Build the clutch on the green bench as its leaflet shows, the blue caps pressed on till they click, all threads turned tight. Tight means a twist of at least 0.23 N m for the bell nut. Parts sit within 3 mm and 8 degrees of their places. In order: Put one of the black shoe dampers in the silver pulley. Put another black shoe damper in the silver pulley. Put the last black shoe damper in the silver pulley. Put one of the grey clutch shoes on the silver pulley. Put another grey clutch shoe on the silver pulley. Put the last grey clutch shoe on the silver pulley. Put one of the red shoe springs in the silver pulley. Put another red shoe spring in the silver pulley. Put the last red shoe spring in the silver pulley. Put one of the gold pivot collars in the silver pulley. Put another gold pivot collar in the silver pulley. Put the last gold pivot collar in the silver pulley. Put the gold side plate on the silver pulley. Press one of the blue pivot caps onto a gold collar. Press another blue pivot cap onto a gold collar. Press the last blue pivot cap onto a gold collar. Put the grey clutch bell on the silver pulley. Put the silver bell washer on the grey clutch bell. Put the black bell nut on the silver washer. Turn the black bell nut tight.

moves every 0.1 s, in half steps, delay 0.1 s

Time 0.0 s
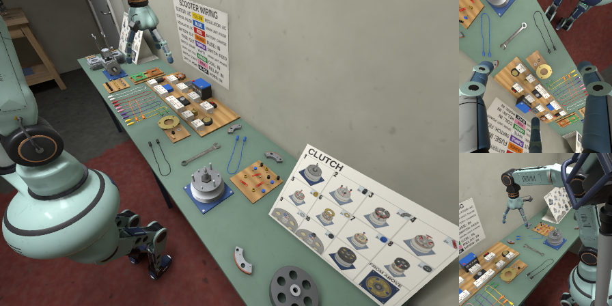C547 R434581445501600500415501552142t500418647i571541647m429541647e377512380

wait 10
B502499495
B508495483
B517490466
B524486451
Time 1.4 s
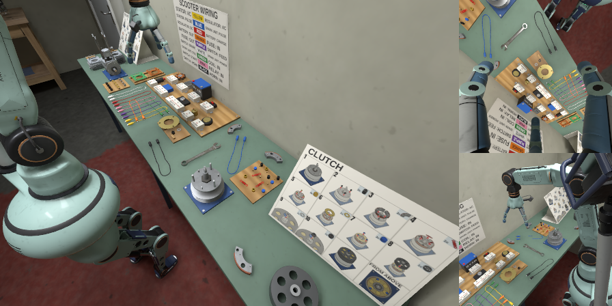C547 R439580444501600500416501555142t500418647i571541647m429541647e381512381

B529482441
B531480435
B531480434
B529481439
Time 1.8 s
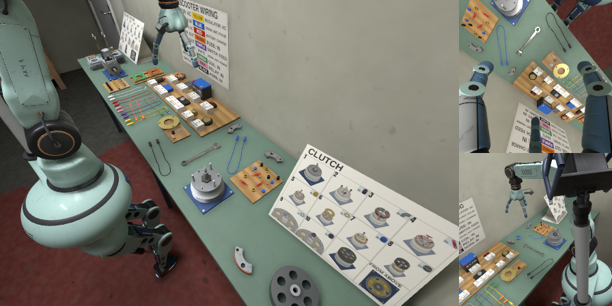C547 R467581436500600500428501569142t500418647i571541647m429541647e398512385

B525484447
B519488459
B511493475
hold
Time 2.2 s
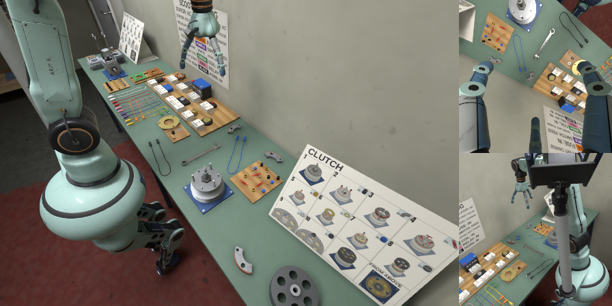C547 R487581425500600500439500579142t500418647i571541647m429541647e410512385

hold
hold
hold
hold
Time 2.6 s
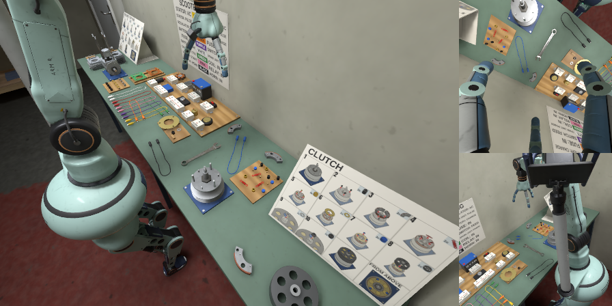C547 R487581424501600500439501579142t500418647i571541647m429541647e409512385

hold
hold
R500492500t500502500i498499500m502499500
R500486500t500512500i490494500m510494500
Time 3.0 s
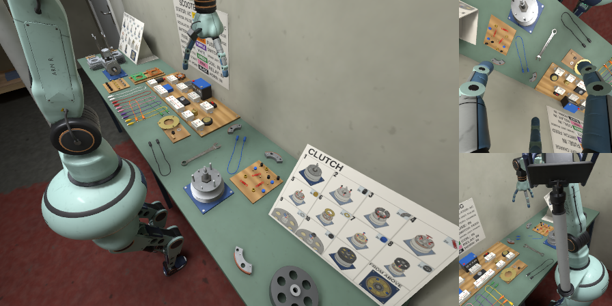C547 R487580425501600500439501579142t500418647i571541647m429541647e410512385

R503490497500504500500i490494500m510494500
R510500493500508500500t500510500i491495500m509495500
R519518488500510500500t500507499i491495499m509495499
R529538483500512500500t500506500i491495500m509495500
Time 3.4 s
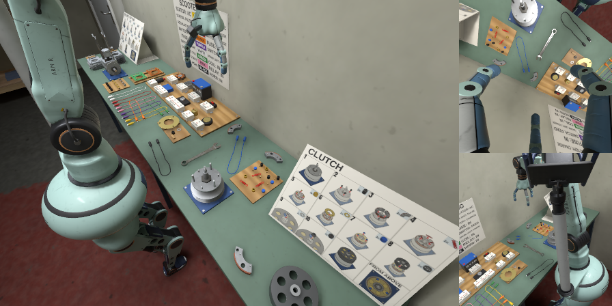C547 R489579423501600500443501582122t500431647i560534647m440534647e411512385

R538556479500518500500t500505500i491495500m509495500
R546568472500522500500t500506500i490494500m510494500
R551576469500524500500t500507500i490494500m510494500
R553578468500524500500t500508500i490494500m510494500
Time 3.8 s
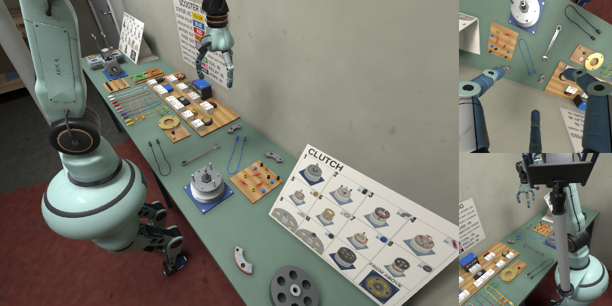C547 R497592418500600500455500589099t500438647i548528647m452528647e419515387

R553580466499524498500t500508500i490494498m510494498
R553580466499526498500t500508500i490494494m510494494
R553580468499526498500t500508500i490494490m510494490
R555580467499526498500t500508500i489494488m511494488
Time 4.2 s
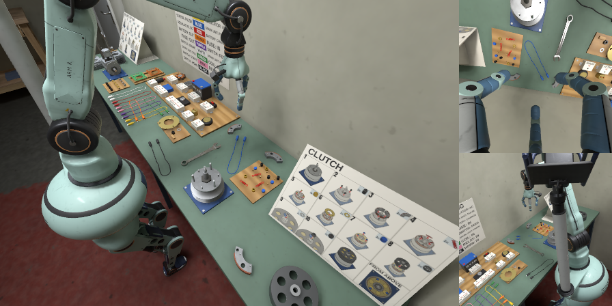C547 R509610411500600500473500596073t500448647i536520643m464520643e431521388

R555580466499526498500t500512494i490495491m510495491
R553578468499524498500t500512491i490495495m510495495
R553580468499524498500t500512488i491495498m509495498
R553580468499526498500t500512491i495497500m505497500
